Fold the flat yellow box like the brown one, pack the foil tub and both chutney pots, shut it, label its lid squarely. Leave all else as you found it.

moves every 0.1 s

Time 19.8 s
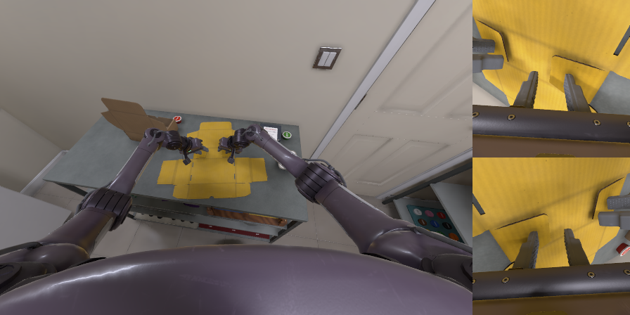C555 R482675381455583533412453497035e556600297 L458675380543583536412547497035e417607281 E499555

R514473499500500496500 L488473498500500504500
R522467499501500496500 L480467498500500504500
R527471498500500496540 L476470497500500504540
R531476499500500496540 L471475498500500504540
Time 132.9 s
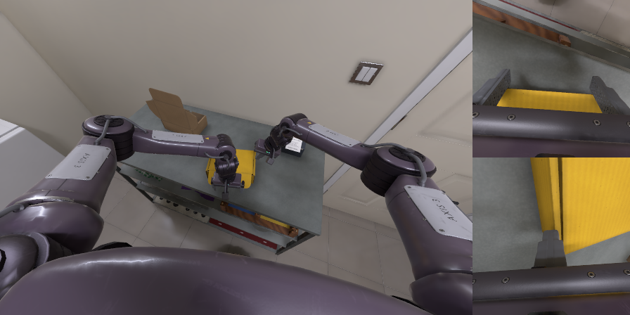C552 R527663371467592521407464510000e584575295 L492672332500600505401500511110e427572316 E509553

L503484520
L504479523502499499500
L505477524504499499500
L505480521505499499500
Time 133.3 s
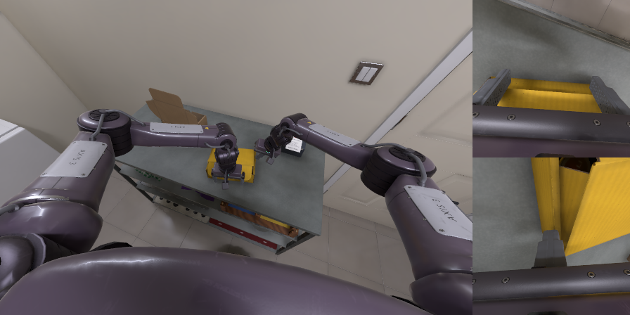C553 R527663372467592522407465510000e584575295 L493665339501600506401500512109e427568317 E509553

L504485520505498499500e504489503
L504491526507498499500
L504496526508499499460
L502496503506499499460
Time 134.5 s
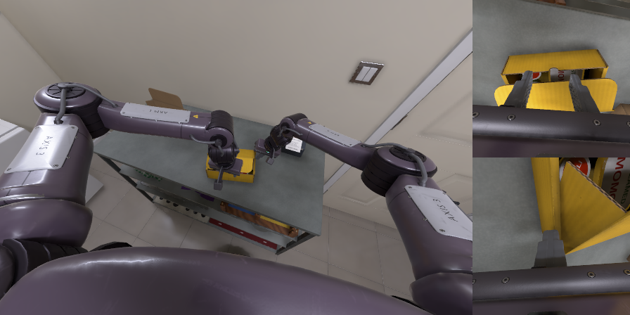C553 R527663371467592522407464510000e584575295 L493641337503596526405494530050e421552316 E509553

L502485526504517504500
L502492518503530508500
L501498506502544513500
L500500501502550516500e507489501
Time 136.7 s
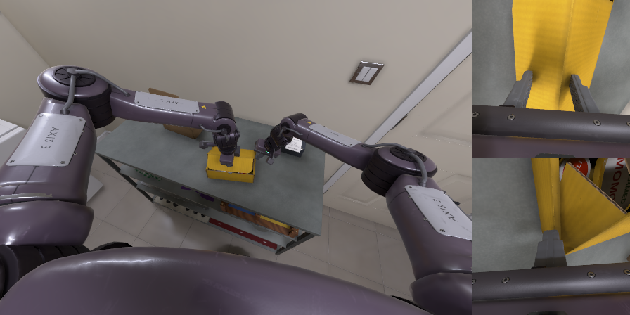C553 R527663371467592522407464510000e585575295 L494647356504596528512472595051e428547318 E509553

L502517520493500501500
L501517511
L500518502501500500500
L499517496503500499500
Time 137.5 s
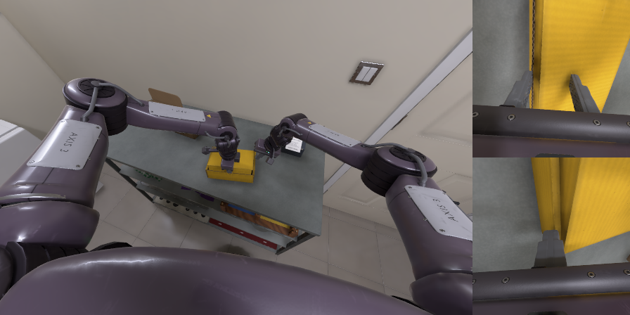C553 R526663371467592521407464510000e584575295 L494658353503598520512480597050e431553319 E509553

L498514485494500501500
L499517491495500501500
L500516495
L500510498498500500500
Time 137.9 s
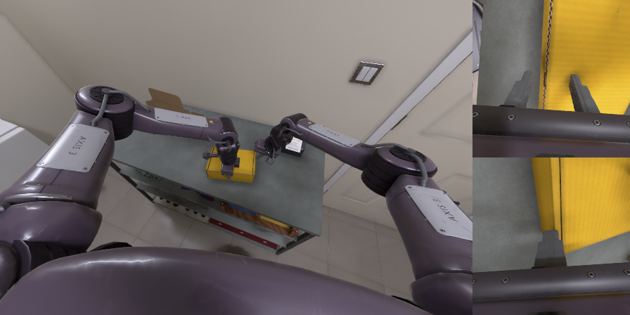C553 R527663371467592522407464510000e584575295 L494664350502599515512485598050e433557319 E509553

hold
hold
R505498495500504498500 L499495499e502494501
R509486496502509498500 L499487499
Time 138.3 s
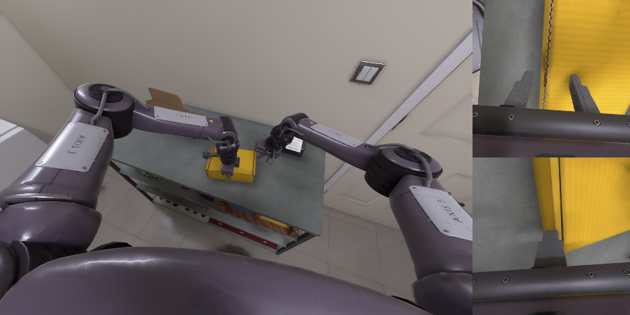C553 R528661370469592523407466514000e586574293 L493662350502599514513486598050e433555318 E509553

R510481498504513499500e518494493 L500480499
R509480498505516499540 L499478498500500500480
R509485497506518499540 L495481500
R511489498506518499540 L490485502500500499500
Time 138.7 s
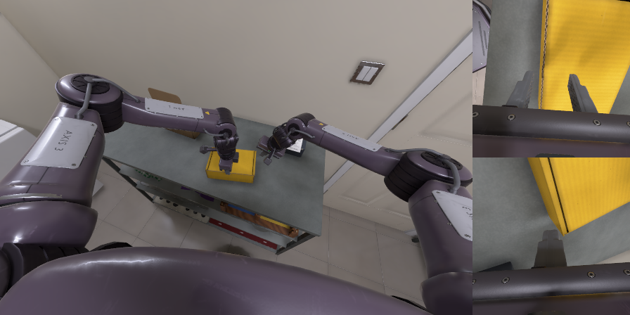C553 R532654370478590537413465533000e594573290 L492654350502599514512486598039e430551318 E509553

R513491499506518500540 L487489505499500498500
R513492498506517500540 L485493506
R513493496505517500533 L485495506499500498500
R514492496505517500500e505511492 L484496506499500498500
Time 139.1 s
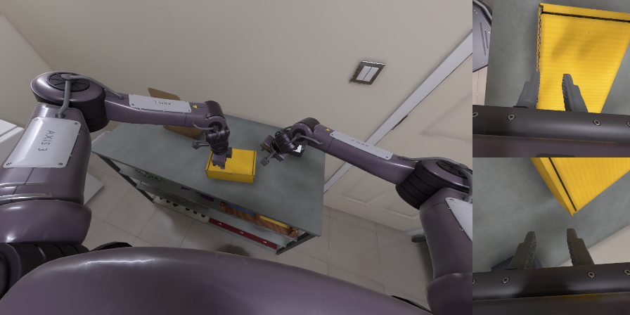C553 R538651369489587549424461552046e600575285 L486652353505599512512487598030e423549316 E509553

R515494495506517499500e504519489 L483497506499500498500
R515495495506518499500e502523488 L483498505499500498500
R516495495505518499500e499524489 L483499505499500499500
R516495495505517499500e498524489 L483499506499500499500
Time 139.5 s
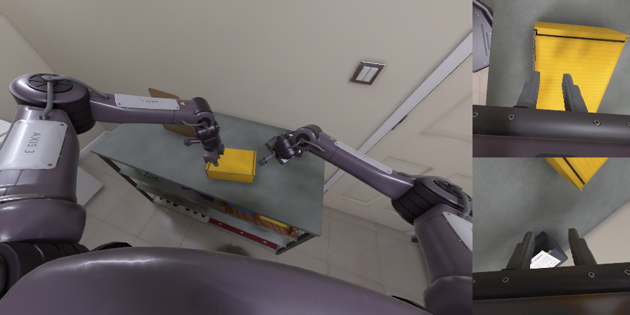C553 R545649367504582557440457567046e602584280 L478651356507599510512489599030e417548314 E509553

R516495495506517499500e496524488 L484498506499500498500
R516495495506518500500e495523488 L484498506499500498500
R516495495506518500500e492523489 L483498506499500498500
R516495497506517499500e491522490 L483498506499500498500
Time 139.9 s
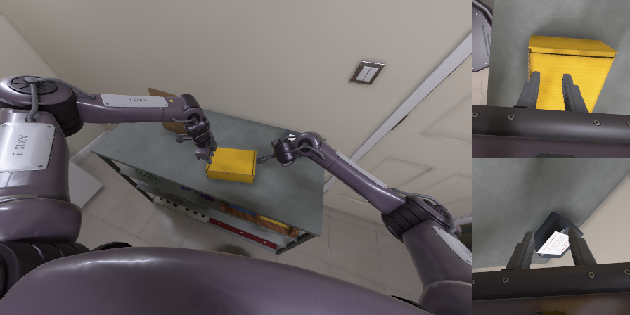C553 R552647366521577560459451577046e600594274 L471650359510599509512490599030e412548311 E509553

R516495499506517499500e490520490 L484497506498500499500
R515495502506517499500e489516493 L484498506499500499500
R515496505505518499500e489511499 L484498505499500498500
R513496508506518500500e489505503 L483498505499500498500
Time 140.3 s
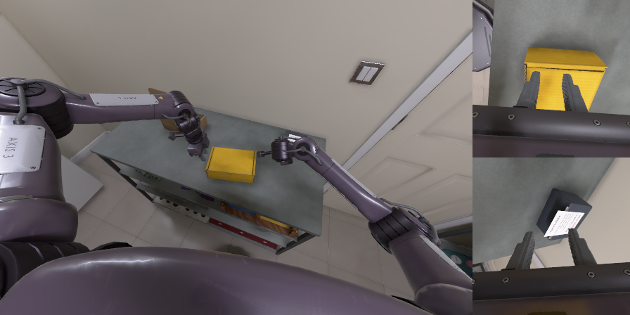C553 R559645368537572558480445581046e596602270 L464650362513599506511492599030e408548309 E509553

R510497510506517500500e490501508 L483498506499501498500
R507498511506517499500e488498512 L485498505
R506498512506517499500e485496515 L491498503
R505498511506517499500e483494517 L498499500
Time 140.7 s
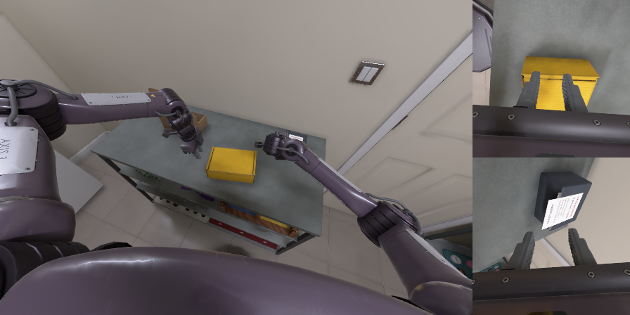C553 R562645373553567552501438578046e591603274 L459649364515599506512493599030e406548307 E509553

R506499511506517499500e481494518
R506501510506517500500
R506502510506518500500
R506506510506517500500
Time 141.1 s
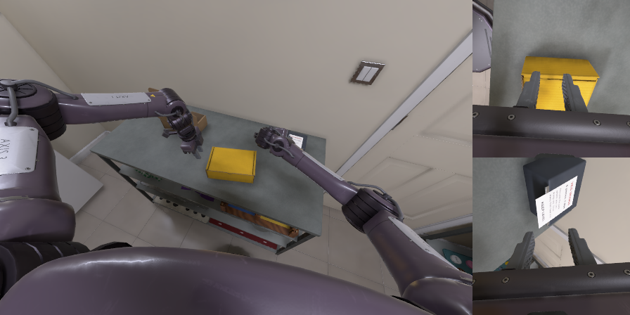C553 R564646378566563541521432570046e582600281 L459649364514599506512493599030e406548307 E509553

R509519510504511500500e473499511
R512529510502505500500e474504506
R509520505
R504507500
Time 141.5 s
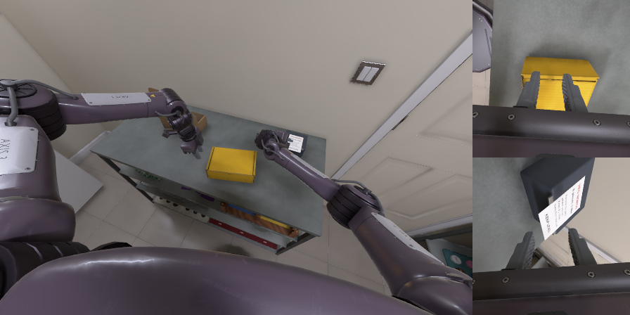C553 R568655382569562538527430566046e574600284 L459649364514599506512493599030e406548307 E509553

hold
R501499498500500500500
R500499499
hold
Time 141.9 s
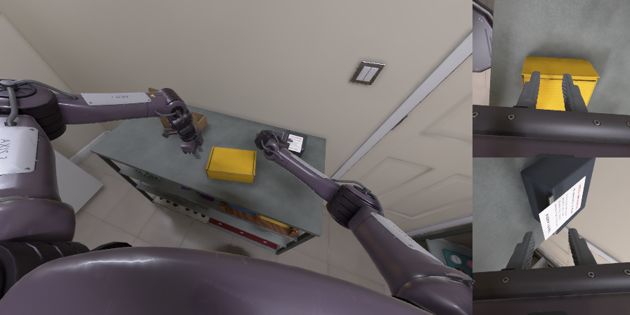C553 R568655382569562538526430566046e573600284 L459649364514599506512493599030e406548307 E509553

R502501500
R512508503
R521515507
R520515507501499500500e488501502
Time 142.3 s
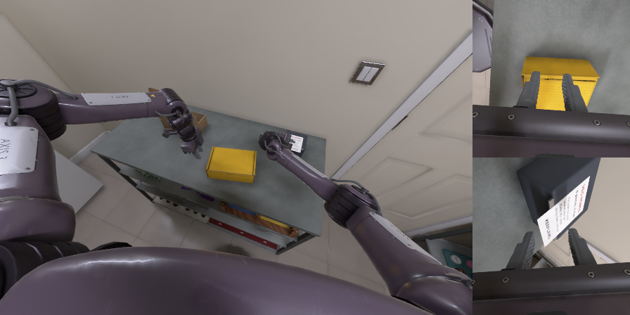C553 R574660385569561538527430566046e572600284 L459649364514599506512493599030e406548307 E509553

R514510505e487502502
R507505501
R503501499500500500500
hold
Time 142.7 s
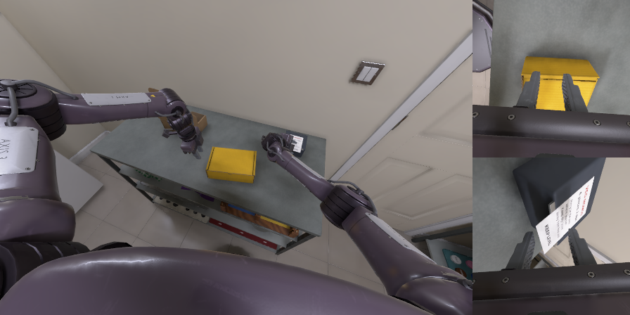C553 R576662386569561538526429566046e570601284 L459649364514599506512493599030e406548307 E509553

R500498498500500500460
R501498498500500500460
R501499498500500500460
hold
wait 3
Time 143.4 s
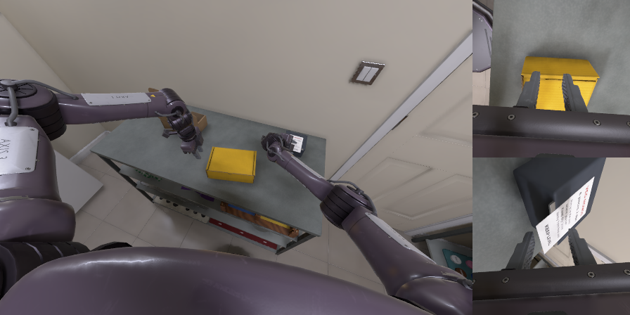C553 R576662386569561538526430566046e570601284 L459649364514599506512493599030e406548307 E509553

hold
R501498498500500500463
hold
R502499499
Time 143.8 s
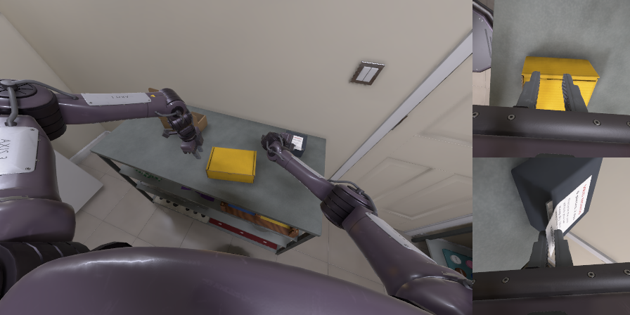C553 R576661387569561539526429565006e570601285 L459649364514599506512492599030e406548308 E509553

hold
L501500500499500500500
hold
hold
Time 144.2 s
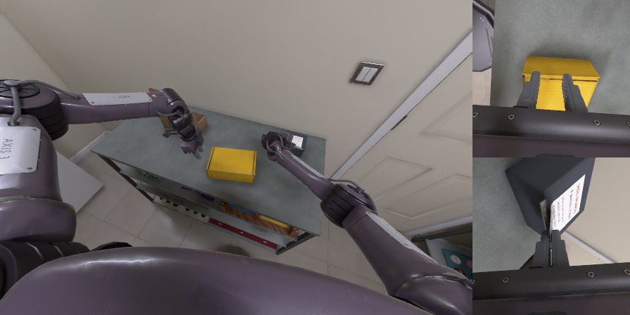C553 R576660388570560540526428564002e570601286 L459650365515599505512493599030e407548309 E509553

hold
R501497496
R500483495
R497463494498500501500
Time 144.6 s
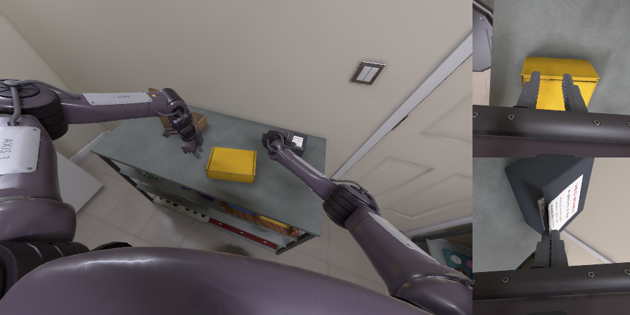C553 R576657386569561538526429566000e572600284 L459650364514599504512494599030e407548307 E509553

R493449493
R485452491500497500500
R478463492500493500500
R475478494500488500500
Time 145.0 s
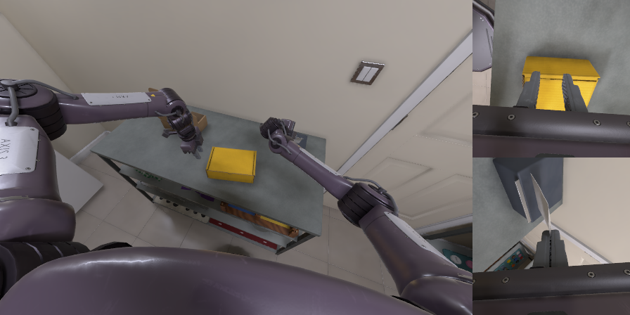C553 R569638384567561542522429567000e580598284 L459649364515599505512493599030e406548308 E509553

R475490495500484500500
R475497495500481500500
R475497495500481500500
R474497494500481500500
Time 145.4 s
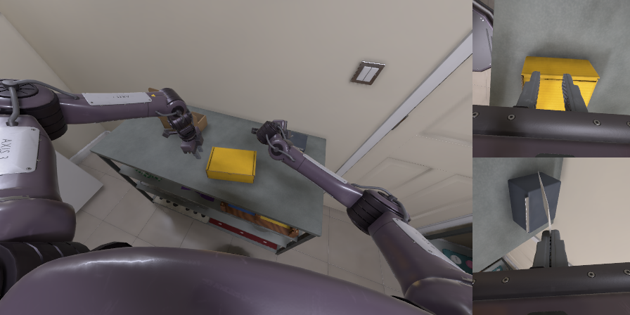C553 R558635382553561558504429571000e586600279 L459649364515599505512493599030e406548308 E509553

R472498494500481500500
R473499494500481500500e506507490
R473498494500481500500
R473499493500481500500
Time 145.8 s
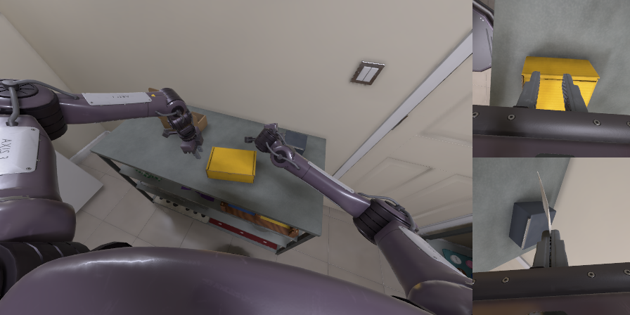C553 R545634380534561571483430569000e589603275 L459649364515599505512493599030e406548308 E509553

R473499493500480501500
R473499493500480501500
R473500493500481500500
R472500492500481500500e498507493
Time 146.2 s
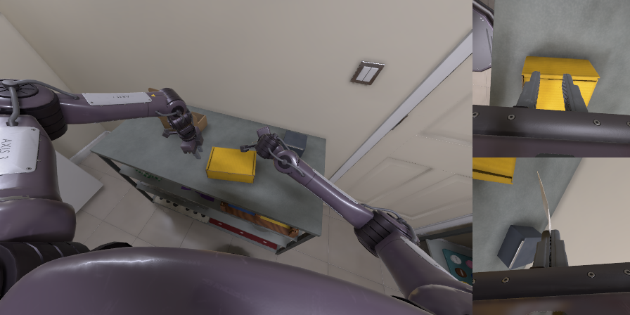C553 R533634377512561578463430561000e589608269 L459649364515599505512493599030e406548308 E509553

R472501492500481500500
R473501492500481500500
R472502492500481501500
R472502491500481501500
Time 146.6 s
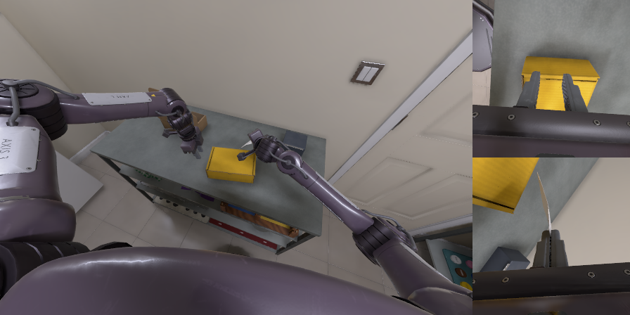C553 R520635374489561578448430548000e589611266 L459649364515599505512493599030e406548308 E509553

R473503490500481500500e496501501
R473502491500481500500e497499504
R473502491500481500500e495499506
R473501490500481501500e494498507
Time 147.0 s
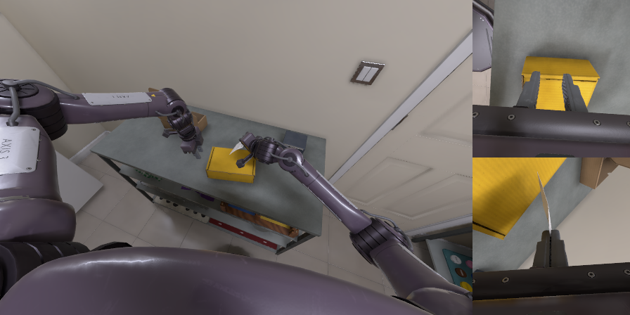C553 R508636371467562572436430531000e587611267 L459649364515599505512493599030e406548308 E509553

R473501490500480501500
R473502490500480500500
R475502490500482500500
R486500493500489500500
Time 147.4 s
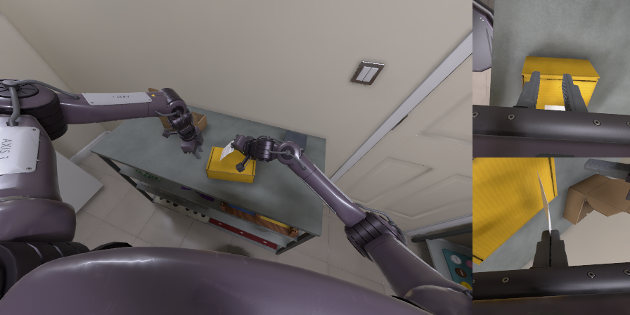C553 R496637367448561559430429511000e584610270 L459649364515599505512493599030e406548308 E509553

hold
R501499498
hold
hold
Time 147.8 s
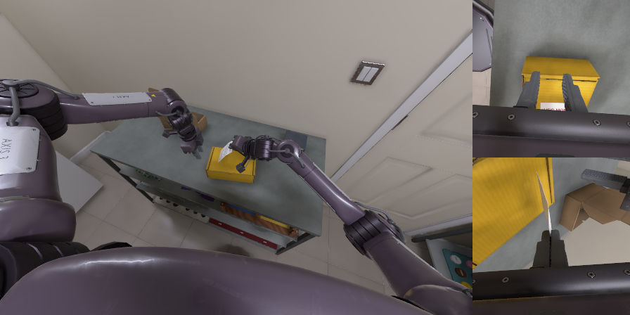C553 R495637366446561557430430509000e584609271 L459649364515599505512493599030e406548308 E509553

hold
R500499499
R500498499
hold
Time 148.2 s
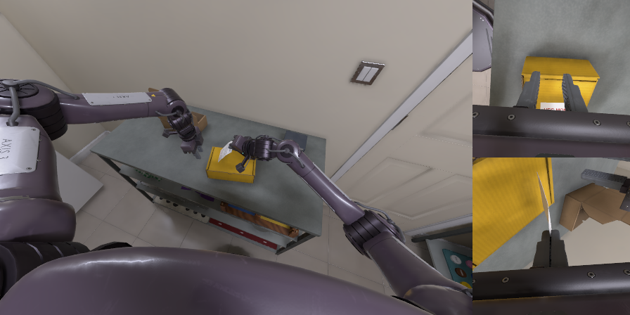C553 R495637366446562557430430509000e584609271 L459649364515599505512493599030e406548308 E509553

hold
hold
R501507498 L512499510496500498500
R502514498 L523499520493500497500
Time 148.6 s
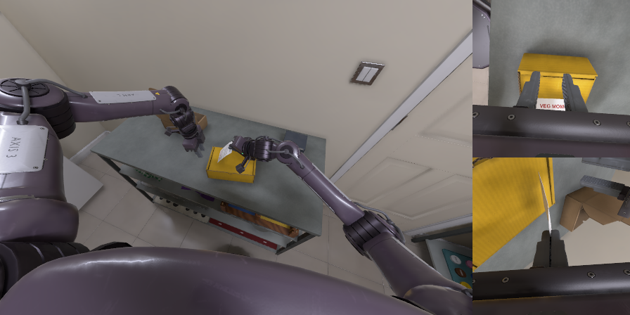C553 R495639366446562557430430509000e585610271 L462649368517599501512497599030e410548310 E509553

R504514499 L527500514495500496500
R506510499 L525502502498500496500
R509510496 L523502495499500495500
R512513495 L524502493500500495500
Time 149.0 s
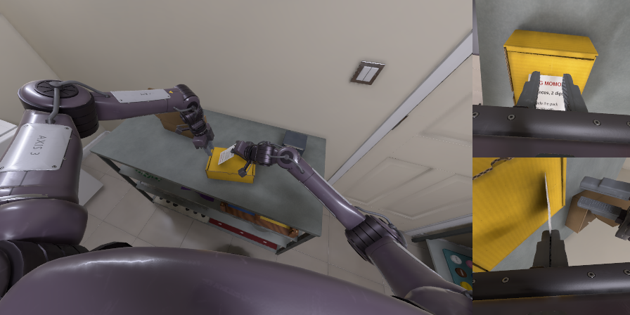C553 R497645365446562557430430509000e585611268 L472651369523597497512500599030e417551313 E509553

R513515497 L526504494500500495500
R513517498 L527506496500500495500
R512517498 L525509496
R509516498e504500498 L523511497
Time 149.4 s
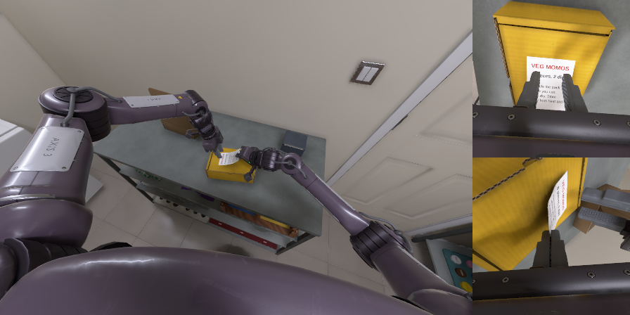C553 R502653365446562557430430509000e587612265 L483654368528596497512500599030e421555315 E509553

R505513498 L518513496e518507506
R504510498 L513513496500500500500
R502506498 L508512497
L505511498
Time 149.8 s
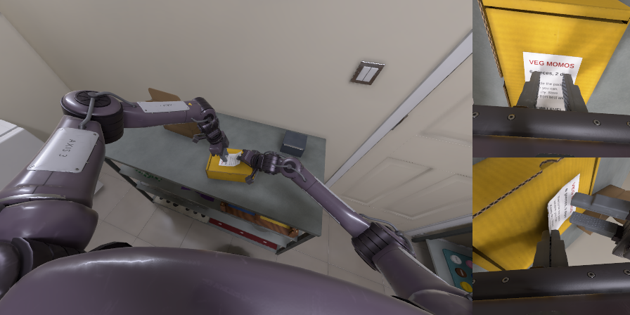C553 R504657365446561557430429509000e588612264 L489660367528596496512500599030e426558317 E509553

L502509499
L500508498
hold
L499504498
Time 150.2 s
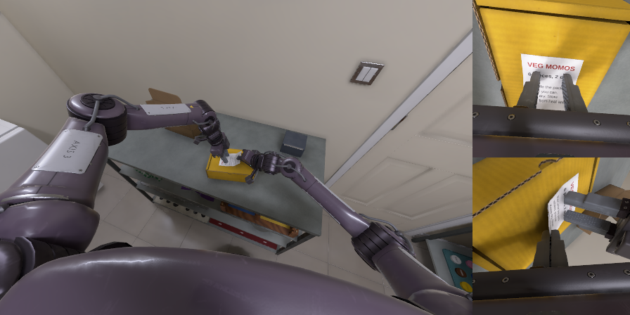C553 R504657365446561558430429509000e588612264 L489662368528596497512499599030e427560317 E509553

hold
hold
R500499499500500500515
hold
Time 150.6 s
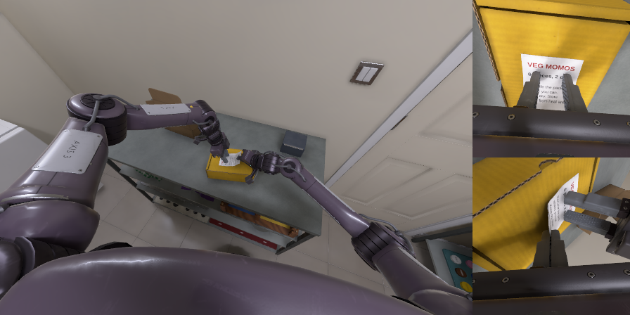C553 R503656365446561558430429509000e588612264 L489662368528596497512499599030e427560318 E509553

hold
hold
R501500499
hold
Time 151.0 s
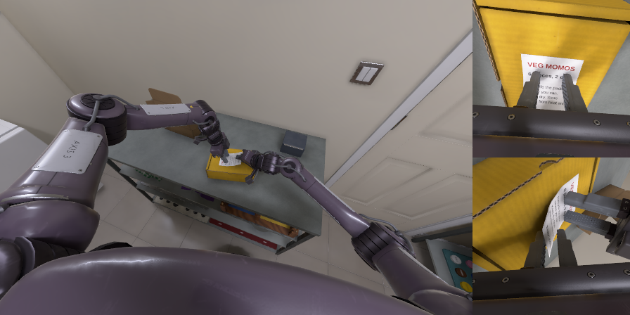C553 R504657365446561558430429509015e588612264 L489662368528596497512499599030e427560318 E509553

R506497494
R515493484
R524490479
R529486479
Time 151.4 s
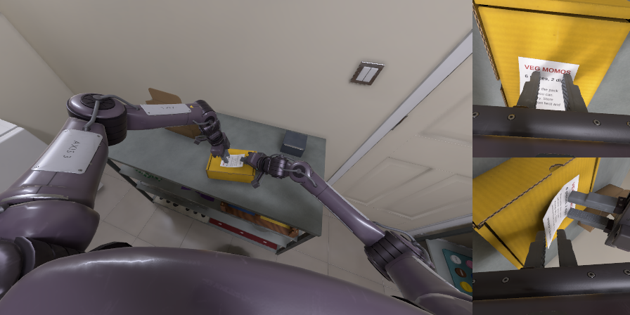C553 R510653359446561558430429509015e594612259 L489662368529596497513499599030e427560317 E509553

R525485483499499500540 L499500498
R523485487500500500540 L503493498500500503500
R522486487500500500540 L514489497500500505500
R524487485500500500540 L529490495500500507500
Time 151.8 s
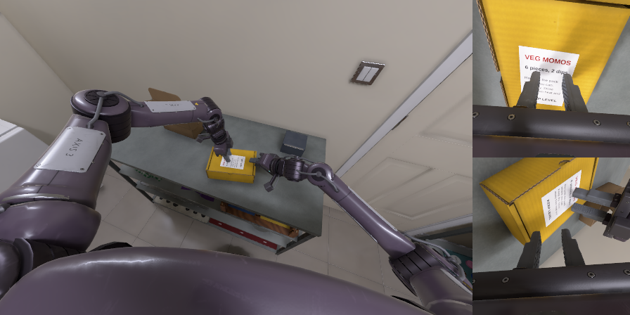C553 R521647352446561558430430509035e604609252 L494659367524597497512500599030e430558318 E509553

R527488485500500501540e520487488 L534497493501500508500
R528490486500500501528 L530504494502500508500
R528491489 L519509496501500506500
R526493490 L507511498
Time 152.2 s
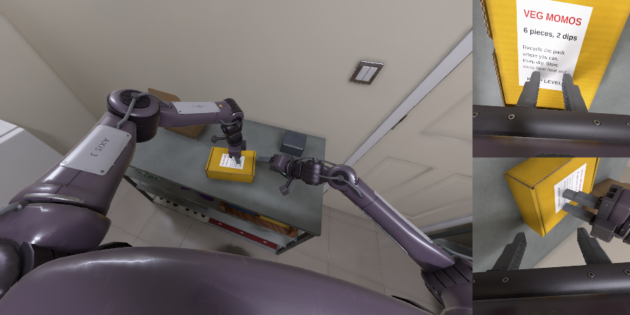C553 R533643348446561558430429509070e611603245 L504662366514599498513500599030e444559320 E509553

R526495490 L499508499
R526494490 L497504499
R521496492
hold
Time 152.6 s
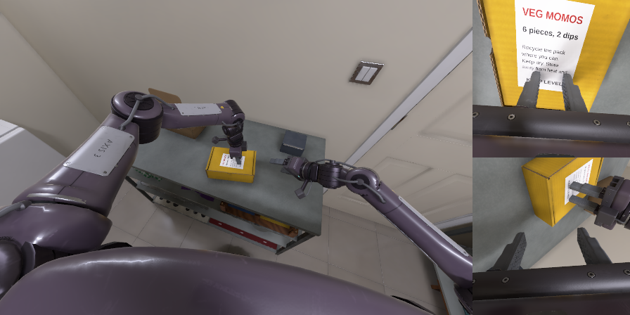C553 R543641344446561558430429509070e618597239 L505662366514599499513499599030e446560320 E509553

R501500500
hold
hold
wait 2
R498499500
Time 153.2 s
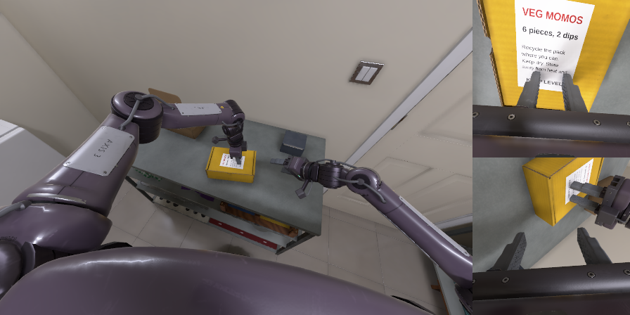C553 R543641344445561557430429509070e618597239 L505662366514599499513499599030e446560320 E509553

R497499500
hold
R499500500
R499500500
L496501499
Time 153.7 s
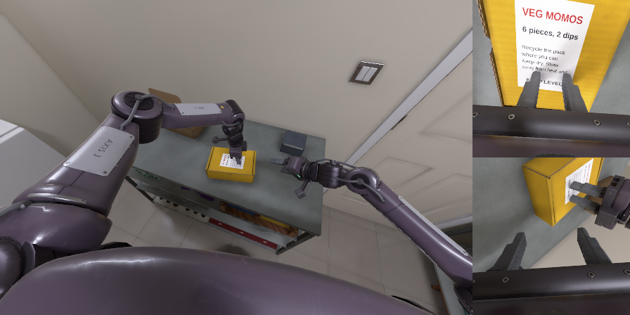C553 R543641345445561557430429509070e618597239 L505662366514599499513499599030e446560320 E509553

L492483498
L486463495500500500540e481474500
L473461490500500500500
L458473484
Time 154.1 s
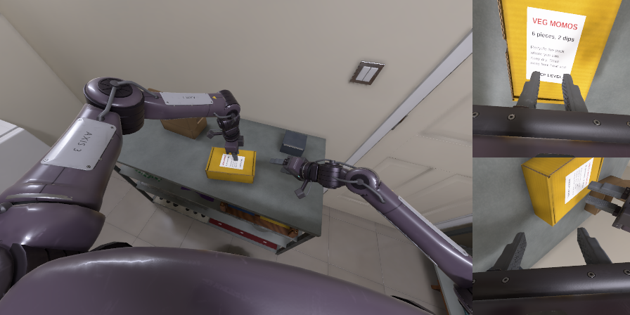C553 R543642344445561557430429509070e618597238 L499651363514599499513499599030e436552319 E509553

L450481483
L449485484
L450487484
L451487483e459490480
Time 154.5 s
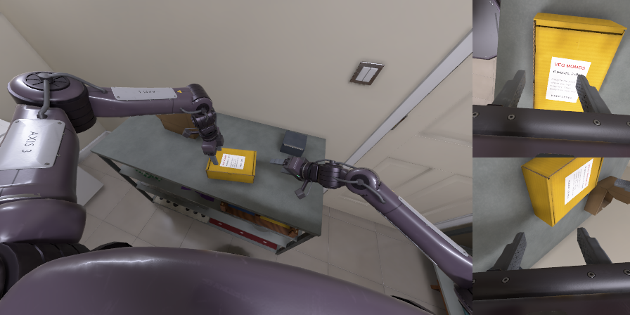C553 R543642344446561557430429509070e618597238 L478644357514599499512500599070e415547313 E509553

L450486483e461490477
L454487484
L472492489
L491498496
